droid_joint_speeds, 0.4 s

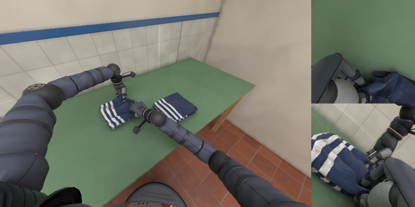R joints 38 5 -61 95 -164 43 -159, 513 193 21, 31 40 -86, 53 68 51, 1, tips 16 38 126, 22 54 127, 3 54 127, -13 48 122, -28 49 109. L joints 85 38 -94 63 86 -76 38, 624 289 19, -49 -11 -87, -84 -19 50, 1, tips 14 -34 125, 20 -51 126, 2 -50 126, -13 -48 122, -28 -49 110. Torso joints 609. Head 7 46. Camera 130 10 522, 69 8 -72, 12 -99 0

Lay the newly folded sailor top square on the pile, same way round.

[0.07, 0.02, -0.05, 0.02, 0.01, 0.02, 0.08, 1.00, 0.000, 0.000, 0.000, 0.000, 0.000, 0.000, 0.000, 0.000, 0.000, 0.000, 0.000, 0.000, 0.000, 0.000, 0.000, 0.02, 0.01, 0.01, 0.02, 0.00, -0.03, 0.01, 1.00, 0.000, 0.000, 0.000, 0.000, 0.000, 0.000, 0.000, 0.000, 0.000, 0.000, 0.000, 0.000, 0.000, 0.000, 0.000, -0.004, 0.00, 0.00]
